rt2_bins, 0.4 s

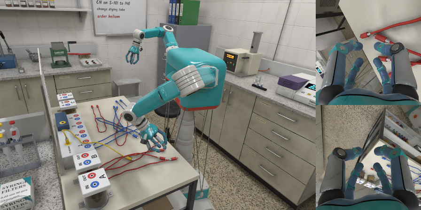R 331 -434 245, 29 0 -96, 0 100 0, 34, tips 0 -24 124, 24 0 123, 0 24 123, -24 0 123. L 305 420 66, -59 22 -77, 76 46 -46, 34, tips 0 23 124, 23 0 123, 0 -24 123, -24 0 123. Base. Camera 528 1143 649, -24 -87 -44, -97 24 4

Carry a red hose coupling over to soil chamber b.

0 128 128 128 128 128 128 186 128 128 128 128 128 128 128 128 128 128 128 128 126 137 95 128 129 98 186 128 128 128 128 128 128 128 128 128 128 128 128 128 128 128
